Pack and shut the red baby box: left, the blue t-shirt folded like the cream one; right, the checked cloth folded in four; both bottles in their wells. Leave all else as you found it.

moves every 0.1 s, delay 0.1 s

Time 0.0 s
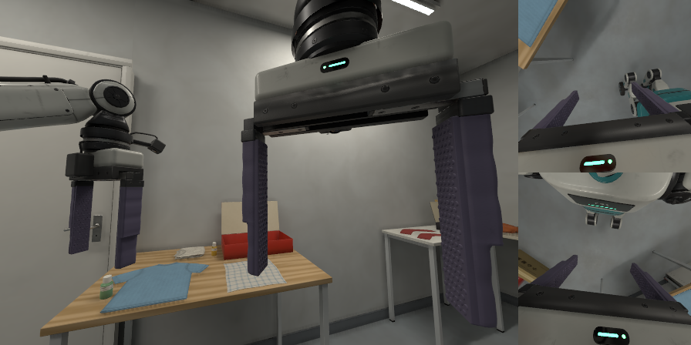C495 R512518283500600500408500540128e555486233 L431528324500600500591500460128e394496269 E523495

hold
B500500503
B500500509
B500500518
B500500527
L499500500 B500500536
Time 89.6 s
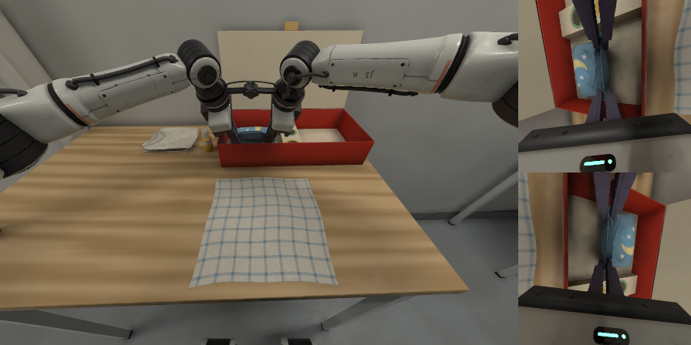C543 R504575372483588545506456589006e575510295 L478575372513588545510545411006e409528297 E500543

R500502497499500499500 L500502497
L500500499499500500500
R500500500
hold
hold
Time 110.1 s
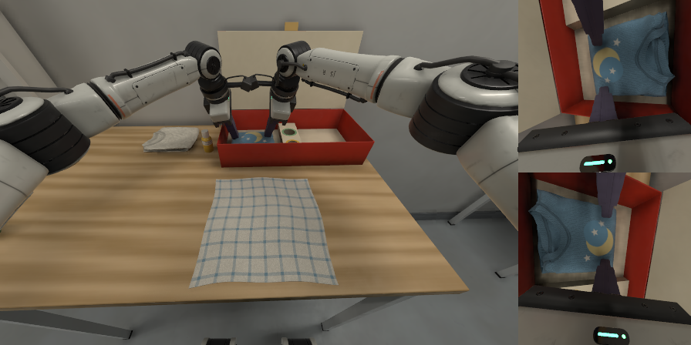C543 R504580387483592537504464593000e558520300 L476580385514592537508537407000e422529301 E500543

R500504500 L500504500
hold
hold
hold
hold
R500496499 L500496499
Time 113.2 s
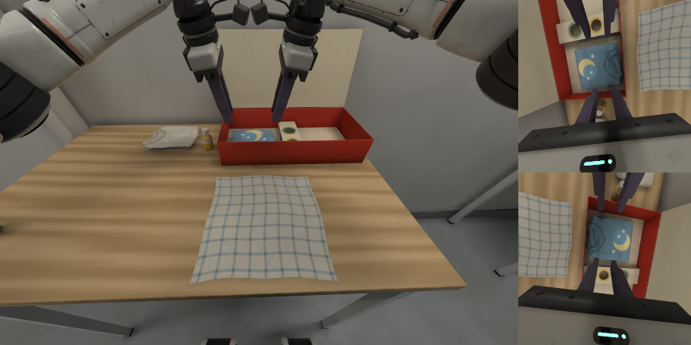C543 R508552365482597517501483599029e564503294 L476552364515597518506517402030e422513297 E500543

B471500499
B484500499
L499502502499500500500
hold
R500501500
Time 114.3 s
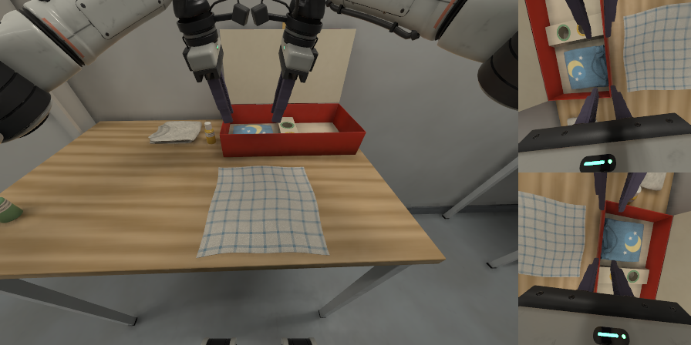C543 R509552364482597517499482598029e566503294 L476551364514597518508517402030e422513298 E500543

R506500487500493499500 L496500496499494499500
R506500485500493498500 L495501496498493499500
R505501483499493498500 L495501496498492500500
R505501482499492498500 L495502496498492500500
R505502481500491498500 L496502495498492499500
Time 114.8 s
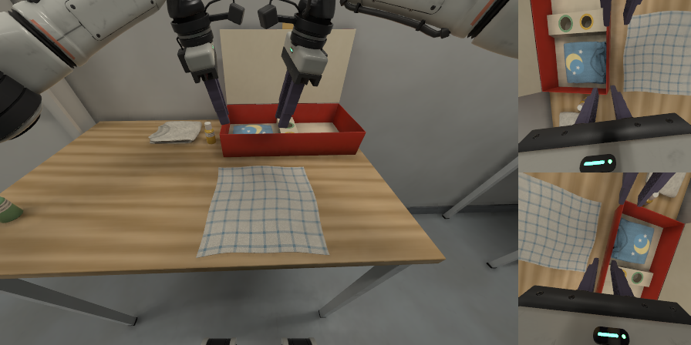C543 R512552355483597515485483597029e575502292 L473552362513598517521514403030e419514297 E500543

R504502479500490498500 L495502495498491499500
R503502477499490498500 L495502495498491499500
R503503475499490498500 L495503494498490499500
R502503474499489497500 L495503494497490499500
R501503473499488497500 L496504494497489499500
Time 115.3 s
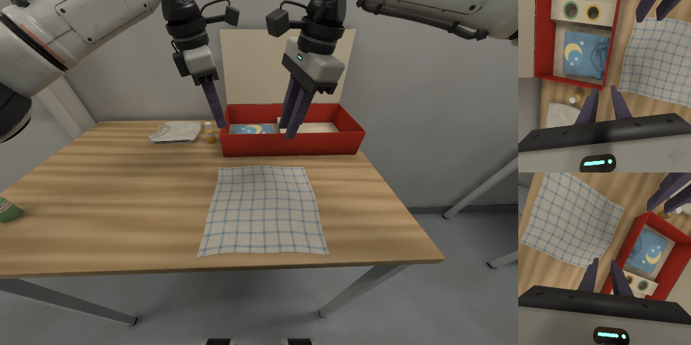C543 R514553343485598512466483593029e583501289 L470553359512598516538510408030e415515297 E500543

R501503472499487498500 L497505494497487499500
R499504469500485498500e511497494 L497505494497486500500
R497505466500484497500 L497506494497485500500
R494507464499483497500 L496508494496483500500
R491509463499483497500 L496510494496483500500e497501499
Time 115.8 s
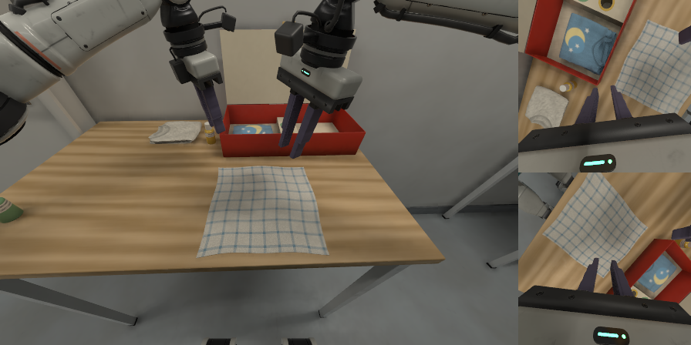C543 R513556326487599508441486579029e588501287 L469556356509599513561504421030e413517297 E500543

R489510463499483497500 L498510494497484500500e497500499
R487509464500483498500 L498510494497483500500
R486510468500483498500 L499511494496483500500
R486511472499483497500 L499512494496484500500
R485510476499484497500e486498505 L500512494497485500500
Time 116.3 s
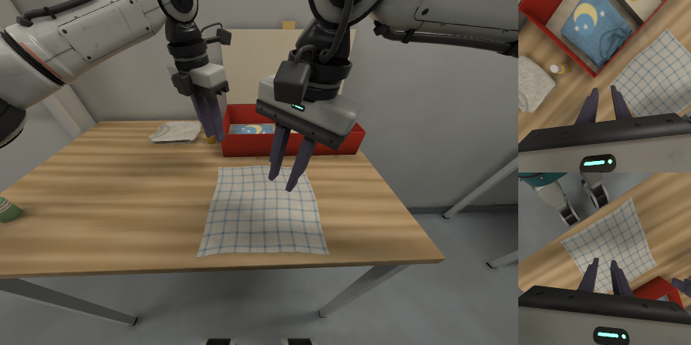C543 R506561306490599505417489555029e585501288 L467562352506599508584500445030e412518297 E500543

R483511479499485498500 L500512494497486501500
R481511481499486498500 L501512494498486501500
R479512483499487498500 L502512494498487500500
R477512485500488498500 L501511495498488500500
R476512486500488498500 L502511495498488501500
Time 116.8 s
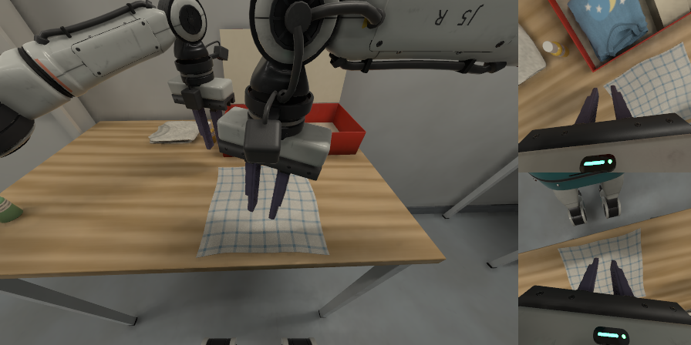C543 R496567296494600501405494531029e573501292 L468568349503600505595499469030e412521297 E500543

R475512488500489498500 L503511495498489501500
R474512489500489499500 L503511495498490501500
R475512491500490499500 L503511496498490500500
R476511492500491499500 L504510496499491500500e501501501
R477511494500492499500 L503509496499492500500
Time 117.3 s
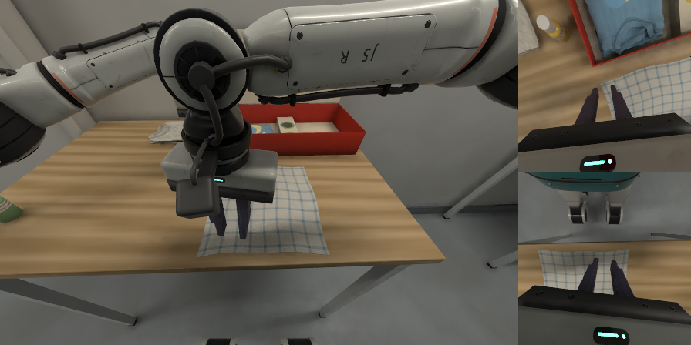C543 R482574289498600501401498510029e557504295 L469575346501600502599499490030e412523298 E500543

R479510495500492499500 L503508497499492500500
R481509496500493499500 L503509497498493501500
R484507497500494499500e481501498 L503507498499495501500
R491504499 L501503499500497500500
R497501500
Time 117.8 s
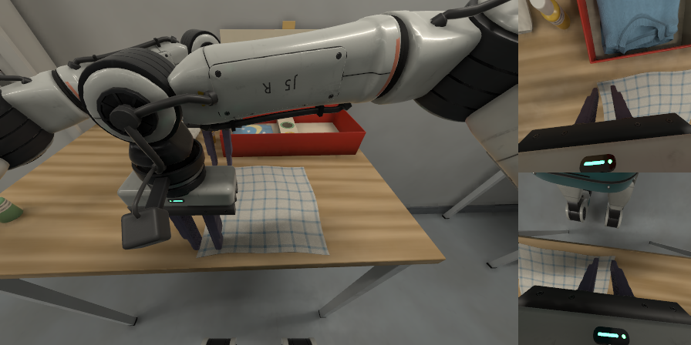C543 R471579287501600500400501497029e545505295 L471579345500600500600500503030e413524298 E500543

hold
R500500500
L500500500
hold
R500501500 L501501500
R500502501 L501503500
R501504501 L501504500
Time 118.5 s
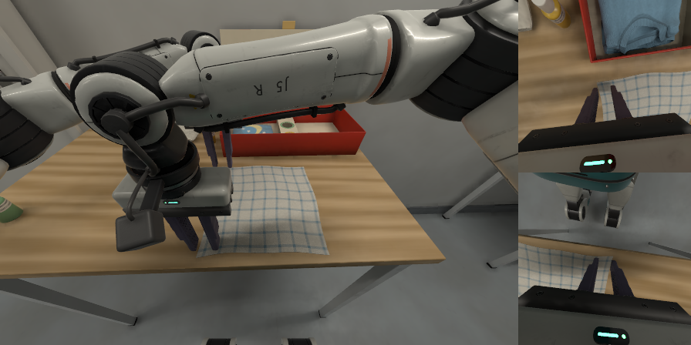C543 R471579287500600500400500497029e546506295 L471579345500600500600500503030e413525298 E500543

R501506501 L501505501
R501507501 L502507501
R500507501 L501508500
R500507500 L500507500
R500507499 L500506500
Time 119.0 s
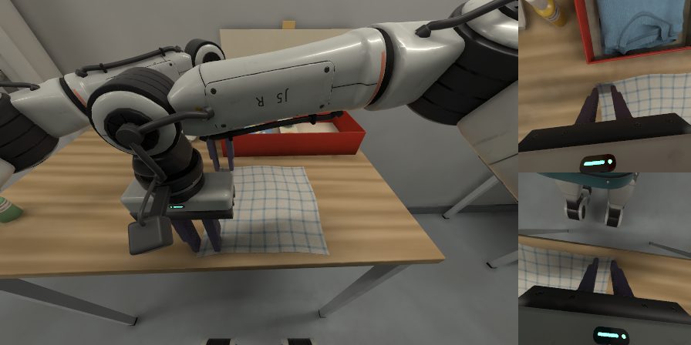C543 R471582288500600500400500497029e546507296 L472583345500600500600500503030e413526299 E500543

R500506500 L500506500
R500504500 L500505500
R500503500 L500503500
hold
R501502500499500500497 L501502500500500500496
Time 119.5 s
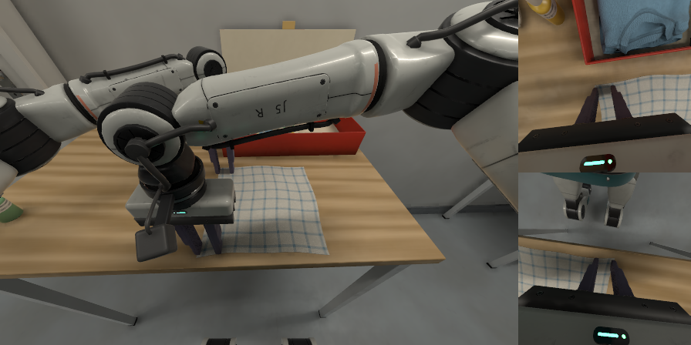C543 R471585288500600500400500497029e545508296 L472585345500600500600500503030e413527299 E500543

R502502500 L502502500
R503502500500500500492 L503502500499500500491
R504502500 L504502500
R503502500500500500496 L503502500500500500490
R503502500 L503502500
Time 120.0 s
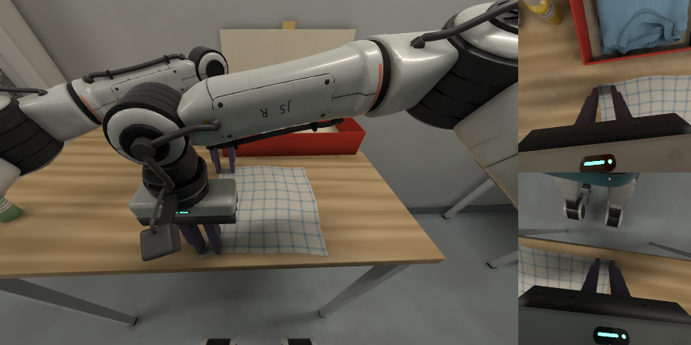C543 R472585288500600500400500497017e547508297 L473585345500600500600500503030e414527299 E500543

R503502500500500499496 L503502500
R503502500 L504502500500500500490
R503502500500500500496 L503502500500500500490
R504502500 L503502500
R504502500499500500497 L503502500499500500497
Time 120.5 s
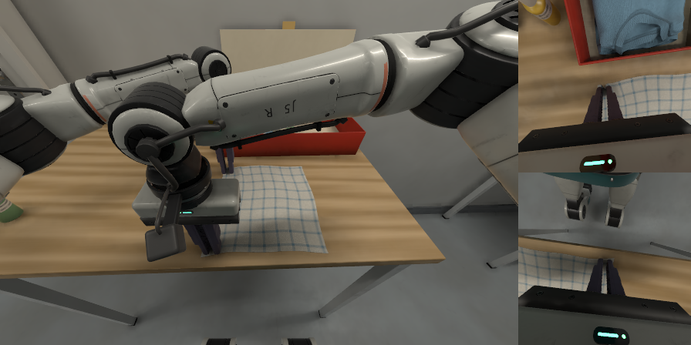C543 R474585288500600501400500497009e548508297 L474585345500600501600500503011e415527299 E500543

R503502500 L503502500
R503502500500500499495 L503502500500500500495
hold
hold
L501502501
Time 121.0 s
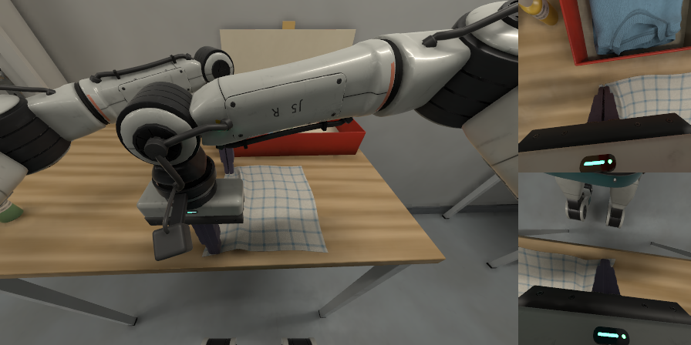C543 R475585288500600500400500497000e549508297 L475585345500600500600500503002e416527300 E500543

hold
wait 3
R501500500
R501498500499499500510
R501496500500500500508
R500495500500500500521
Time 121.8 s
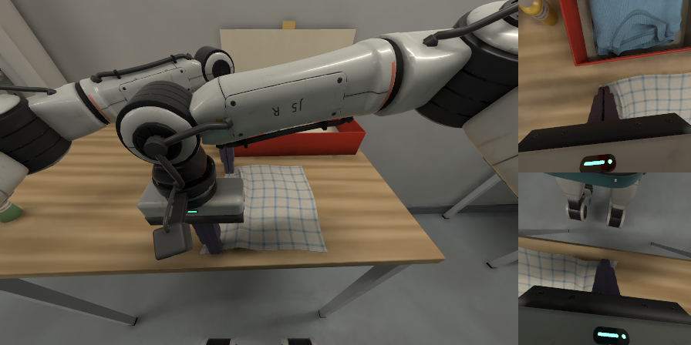C543 R475584288500600500400500497000e549508297 L475585345500600500600500503002e416527300 E500543

R500495500
R501495500500500500530
R501496500
R501497500500500500528
R501498501
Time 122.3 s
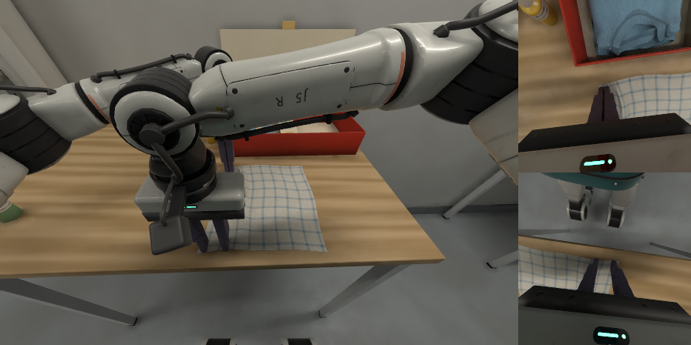C543 R475581288500600500400500497046e550507296 L475585345500600500600500503002e416527300 E500543

hold
hold
R500500500
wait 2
R499501502
R498502504
R497504505
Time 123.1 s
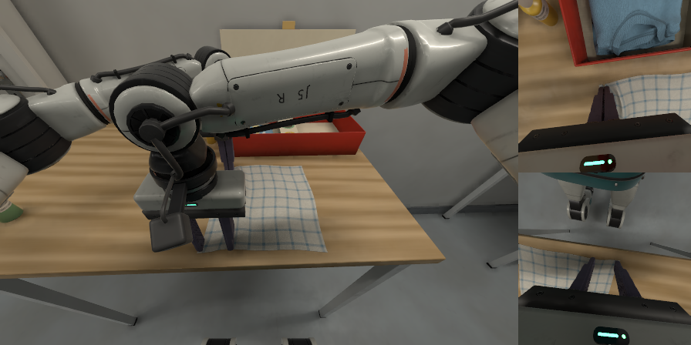C543 R475581288500600500400500497046e550507296 L475585345500600500600500503002e416527300 E500543

R497505505
R498506502
R499506500
R500506500
R500506501
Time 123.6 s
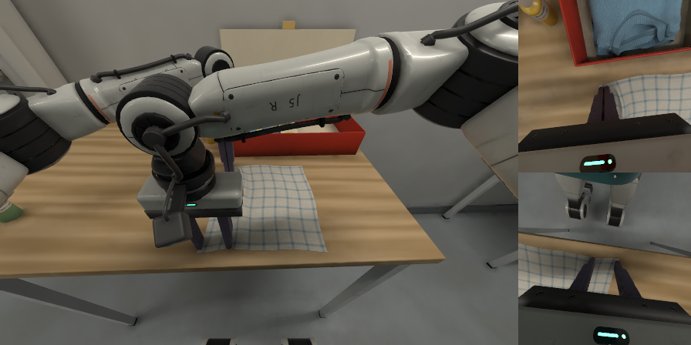C543 R474584290500600500400500497046e549509297 L475585345500600500600500503002e416527300 E500543

hold
R500503500500500500496
hold
R501503500500500500496
hold
R501503501500500500497
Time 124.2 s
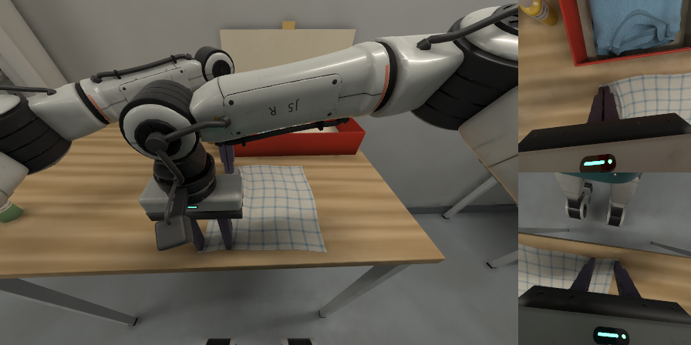C543 R474585290500600500400500497042e549509297 L475585345500600500600500503002e416527300 E500543

hold
R500503500500500500497
R501503500
R502503500500500500497
hold
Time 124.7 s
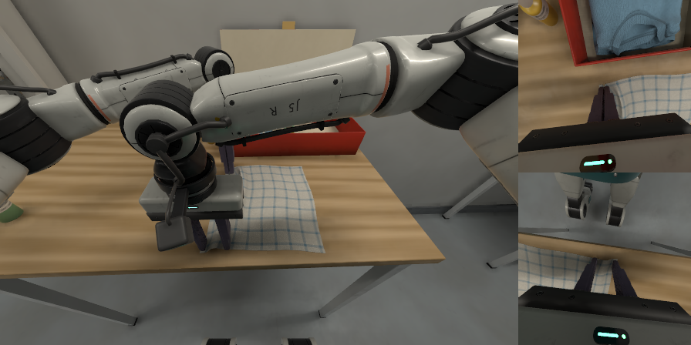C543 R475585290500600501400500497034e549509297 L475585345500600500600500503002e416527300 E500543

R503503501499500500496
hold
R503503500500500499495
R503503500
R503503500500500500496
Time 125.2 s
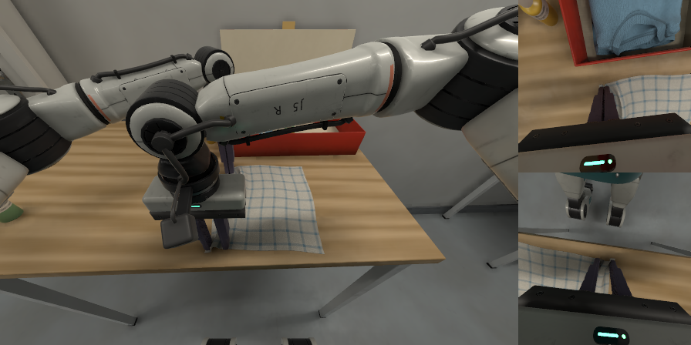C543 R475585290500600500400500497024e550509297 L475585345500600500600500503002e416527300 E500543

R504503500
R504503500500500500496
hold
R503503501499500499496
hold
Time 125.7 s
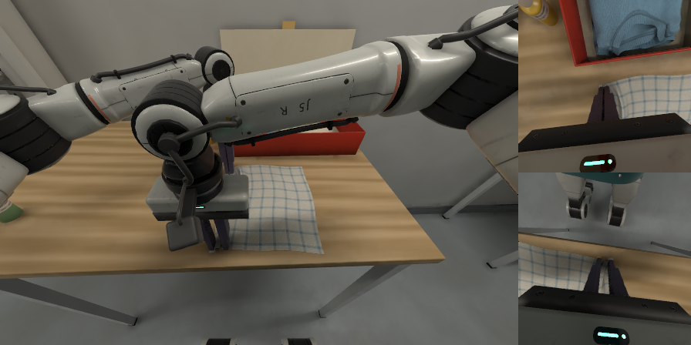C543 R477585290500600500400500497012e551509297 L475585345500600500600500503002e416527300 E500543

R503503501500500500497
R504503500
R504503500500500499496
hold
R503503501500500500495
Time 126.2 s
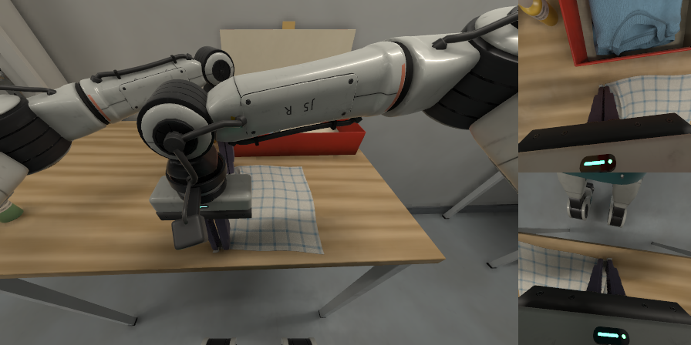C543 R478585290500600500400500497010e552509297 L475585345500600500600500503002e416527300 E500543

R504503501500500500495
hold
R503503500
hold
hold
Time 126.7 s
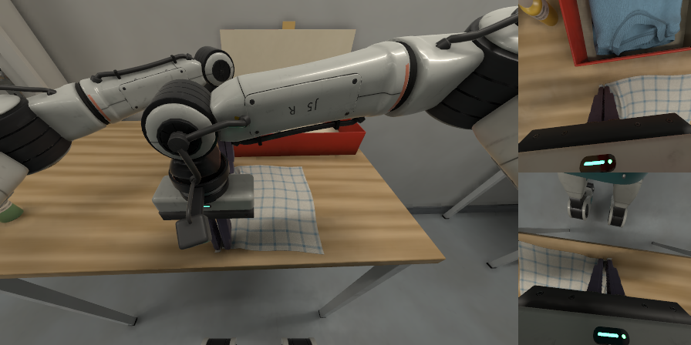C543 R478585290500600500400500497009e553509297 L475585345500600500600500503002e416527300 E500543

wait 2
R502500500 L501499500
R502497500500500500500 L502496500
R502494500500500501500 L502492500501500500500
R502493500 L502490499502500500500
R503492500500500501500 L503490500502500500500
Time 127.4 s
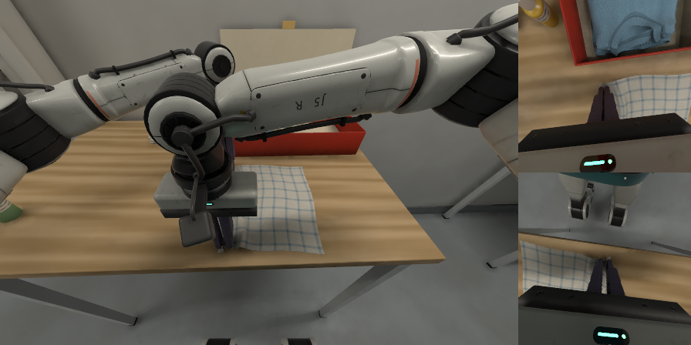C543 R479583290499600500400499497009e555508297 L476582345500600502600500503002e417526300 E500543

R503491500500500502500 L504489500
R504491500499500502500 L505489500501500501500e504490499
R505491499499500502500 L506489500502500501500
R505491499500500502500 L507488500503500500500
R506491500500500503500 L508487500503501500500
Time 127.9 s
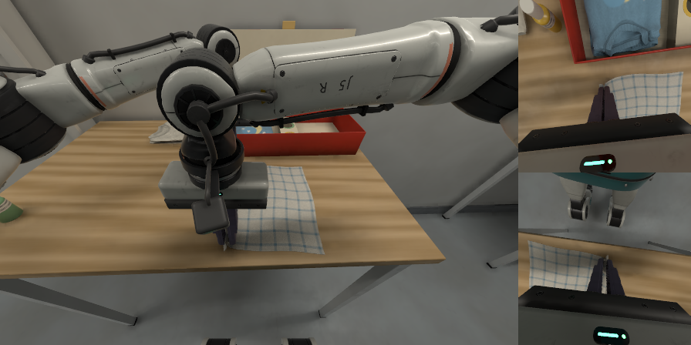C543 R482577290495600500400495497009e560506296 L479575345499600505600501503002e419522299 E500543

R507491500500500504500e517496497 L509487500502501501500
R509490500500500504500 L512487500502500501500
R511490500499500505500 L514487500503500501500
R512491500499500505500 L515487501504500501500
R514493500500500505500 L517490501504500501500
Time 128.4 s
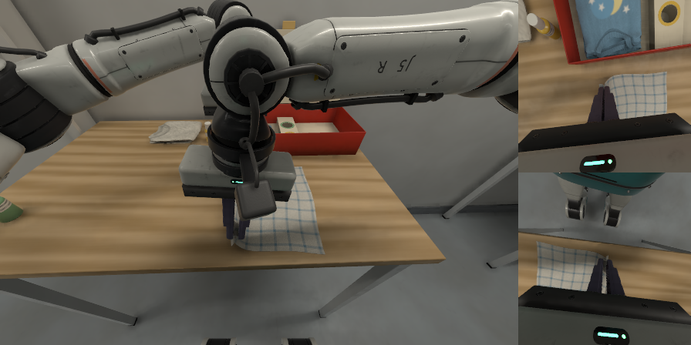C543 R487572290486599499401486497009e572506295 L486568345497599511600502503002e425517300 E500543

R514494500500500505500 L517492500504500501500
R514495500499500506500 L518493500504500501500
R514496500499500506500 L519494500504500502500
R515498500500500506500 L520496500504500502500
R516499500500500506500 L520497500504500502500
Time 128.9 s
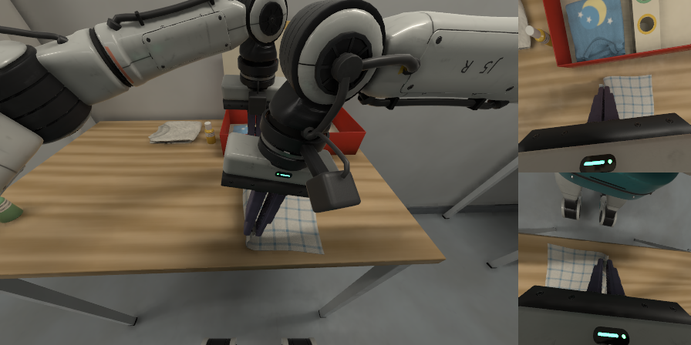C543 R495570290475597499403475497009e587510291 L496564345494598518600505503002e434514300 E500543

R516500500499500506500 L520500501504500501500
R516502500499499505500 L521503501503501501500e518497498
R516505500500500504500 L521507500503501501500
R515507499500500505500 L521509500503500500500
R514508499500500505500e525511485 L520512500503500500500
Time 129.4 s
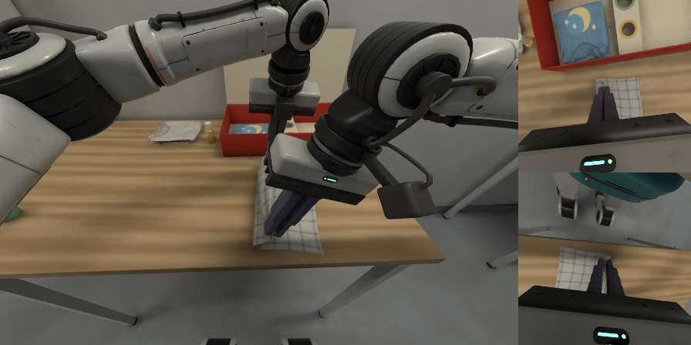C543 R504571289464593499407464497009e602517284 L508566345492597524600507503002e445514299 E500543

R514508500500500504500 L518512500503500501500
R513508500500500504500 L517511500503500501500
R511508500500500504500 L515511500
R509507500500500503500 L513511500502501501500
R508507499499500503500 L511511501
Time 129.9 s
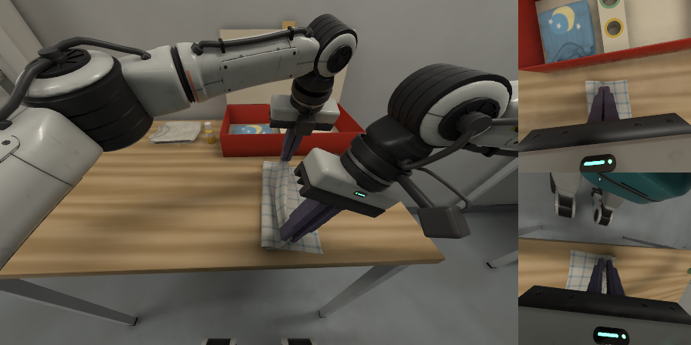C543 R510576289457590499410457497009e613524276 L516573345491596528600509503002e453517298 E500543

R508507500499500503500 L511511500
R507507500500500503500 L510511500501500500500
R506507500500500503500 L508511500502500501500
R505507500500500503500 L507510500
R504506500500500502500 L507509501501500500500
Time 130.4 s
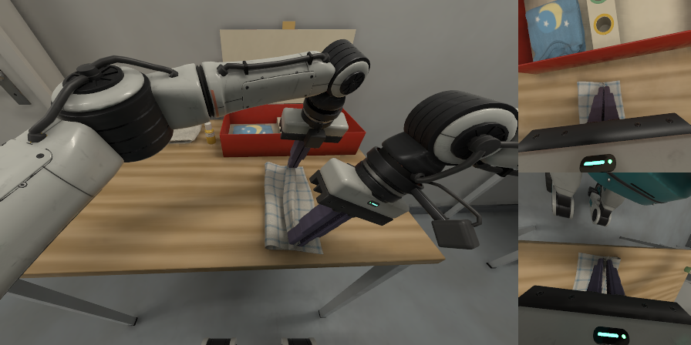C543 R514580289452587499413452498009e619529270 L521579345489595530599510503002e459520298 E500543

R503505500500500501500 L505508501501500500500
R502503500500500501500
L501501500
hold
hold
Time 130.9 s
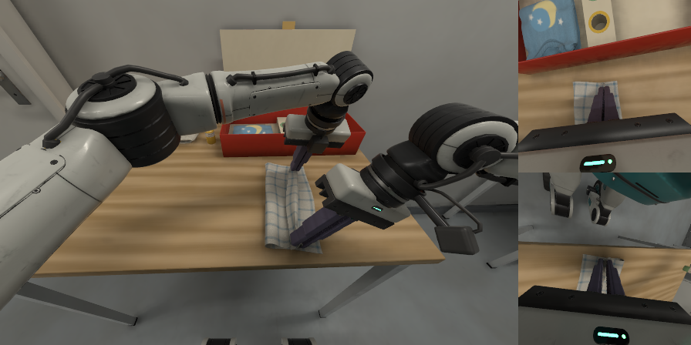C543 R515581289450587499413450498009e620530268 L523581345490595531599510503002e460521297 E500543

R498500499 L498500500
R497500499 L497500500
R497500500500499499500 L496500500
R497500500 L495500500
R496500500500500499500 L495501500
R496500500 L496501500
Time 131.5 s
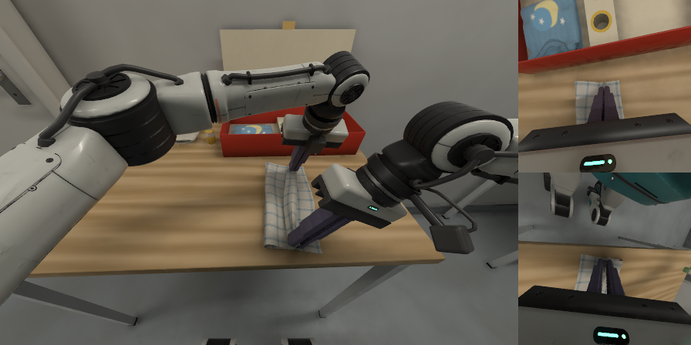C543 R514581289451587498413451497009e618529271 L521581345490595531599510503002e457521298 E500543

R497501500500500499500 L497500500
R498501500 L497500500
R498500500500500499500 L497500500
R499500500500500498509 L498501500500500500510
R500500500500500497500 L500501500500500500507
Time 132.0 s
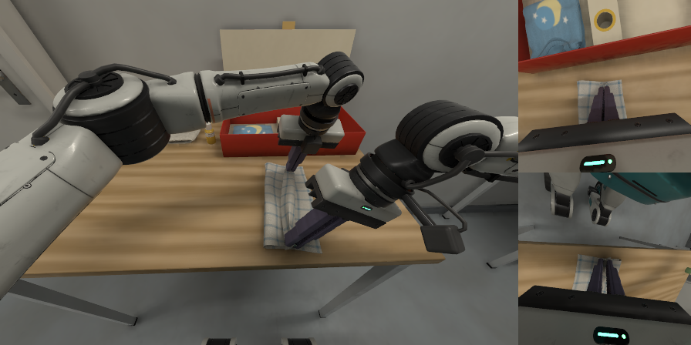C543 R512581289453588499412453497009e616528273 L519581345490595531599510503002e456521299 E500543

R501500500500500495510 L501501501500500499512
R503500500500500493506 L502500501
R504500500500500493506 L503500500500500499519e501497499
R506500500500500493500 L505501499500500499500
R507500500501500493512 L506501500500500498504
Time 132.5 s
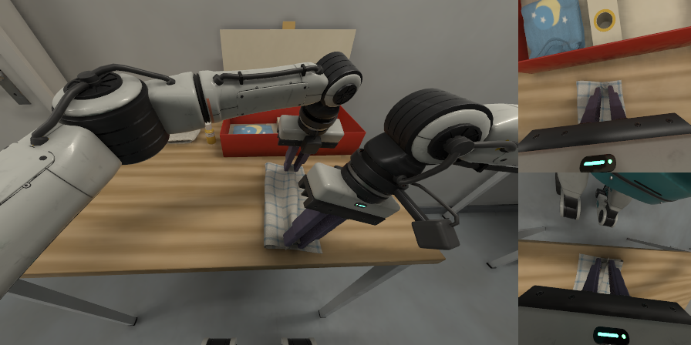C543 R514581289463593499407463497016e612525278 L520581345491595531600508503021e456521298 E500543

R507500501501500493500 L506501500500500498500
R508500500500500493500e494490504 L506500500500500498500
R511501500500500493500e496491502 L508500500500500498500
R512502500500500493500e498493501 L510501500500500497500
R512502501500500493500 L511501501500500497500
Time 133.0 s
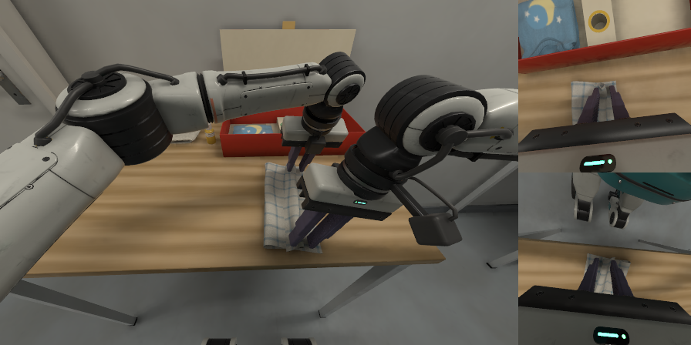C543 R519582289476597499403476497028e609520279 L524582345495595531600505503025e458522298 E500543

R513502501500500493500 L510500501500500497500
R514502500500500495500 L511500500
R514501500500500496500 L512500500501500498500
R515500500500500496500 L513500500501500497500
R513500500500500496500 L511500501500500497500
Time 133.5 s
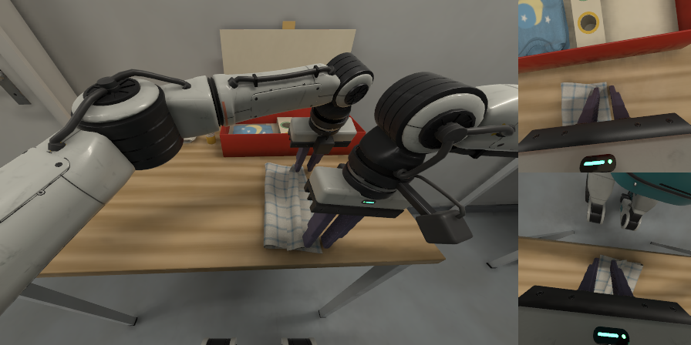C543 R526582290486599499401486497028e610519278 L531582345499595531600500503025e461523297 E500543

R511501500500500496500 L508500501500500498500
R509500501500500496500 L506500500500500498503
R506498501 L504498500500500498500
R504496500500500499503 L502495499
R504493500 L501492499500500498500
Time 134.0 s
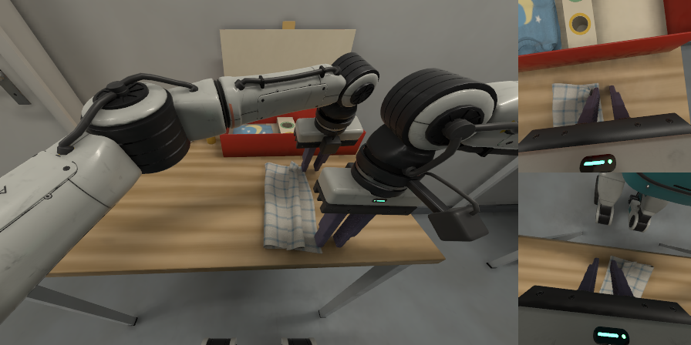C543 R531582290492600499400491497028e611519277 L534581345503595531600496503027e463523297 E500543

R503491501501500499500 L500491498
R502490501 L500491498
R501491501500500499504 L501490498500500499500
R501491501 L501491498
R500492501 L499492499500500499503
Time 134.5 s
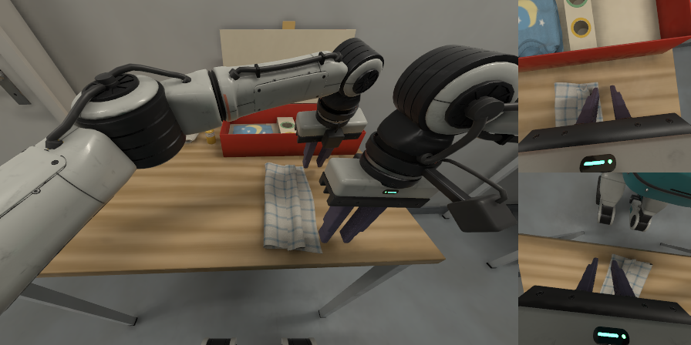C543 R532577290493600500400493497032e611517276 L535576344505595531600493503028e461521297 E500543

R500495500
L500499500
hold
hold
hold
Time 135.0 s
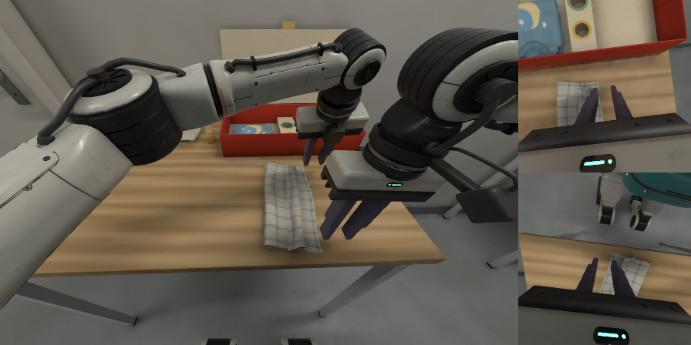C543 R533575290493600500400493497032e611516276 L534575344506595531600493503031e461520297 E500543

hold
R495500501500500499497 L495499499500500500497
R490499502500500498494 L490498497499500501494
R487498503500500498500 L487498497498500501500e490495502
R486498503500500498495e483490511 L486498497497501501490
R484498503500500498500 L484499497497501501500
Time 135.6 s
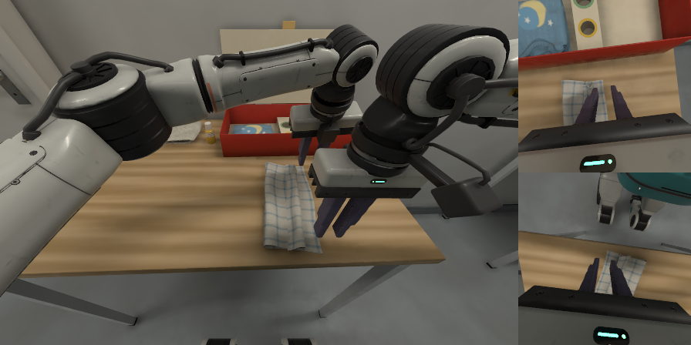C543 R527574291496600500400496497021e604513281 L529574343505596528600494503021e456519298 E500543

R482499503500500497496 L483499497497500501497
R481500503500500497500 L483500497497500502500
R481501504500500498500 L483502497497500502500
R480505504500500498500 L481505497497500501500
R478508504500500499497 L481508497498500500496
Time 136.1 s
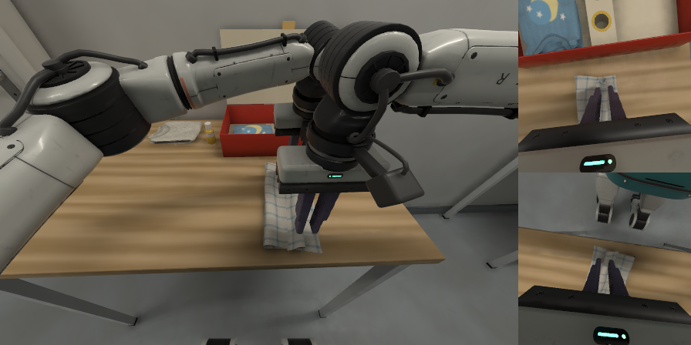C543 R517575293502600500400502497017e591510289 L519575341503597523600497503018e448519300 E500543

R481510504501500499500 L484510498498500500500
R486511503501500499500 L488511499
R492511502 L494511499
R498509500 L498509500499500500500
R500508500500500500500 L500508500
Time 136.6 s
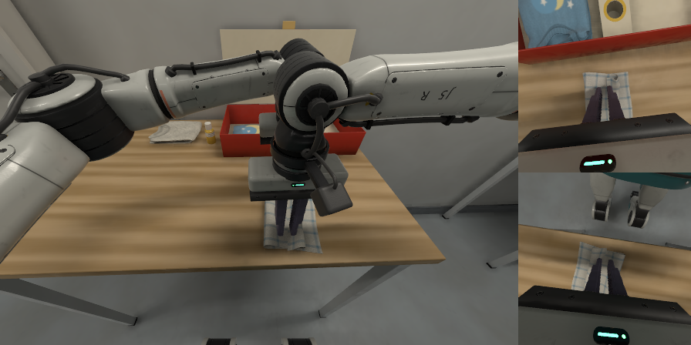C543 R510581295503600500400503497014e583512293 L514580341503598521600496503014e442523301 E500543

R500507500 L500508500
R500507500 L500507500
R500506500e501500500 L500506500
R500505500e500500500 L500505500
R500504500 L500504500
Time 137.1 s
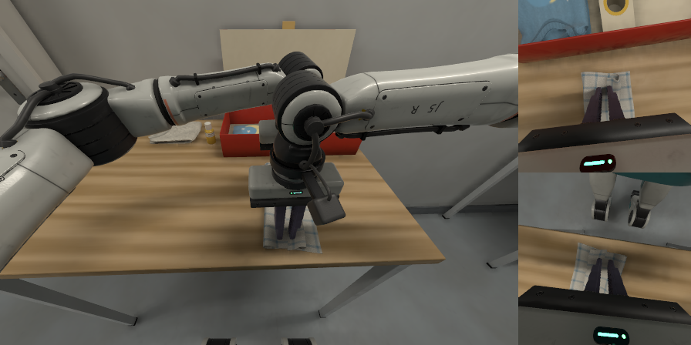C543 R510584295503600500400503497014e583513294 L514584341503598521600496503014e442525302 E500543

hold
hold
R501502500500500500504 L501502500500500500505
R503502500500500500509 L502502500500500500510
R504502500 L503502500
R504502500500500500514 L504502500499500500515
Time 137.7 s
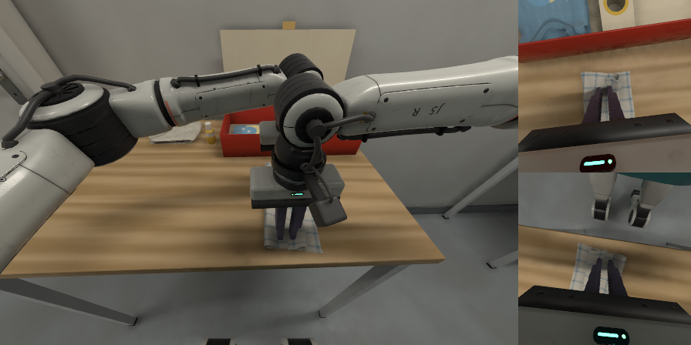C543 R511584295503600500400503497014e584513294 L515584341503598521600496503024e442525302 E500543

R504502500 L503502501
R503502500500500500506 L503502501500500500505
R504502500 L504502500
R504502500499500499505 L504502500500500500505
R504502500 L504502500
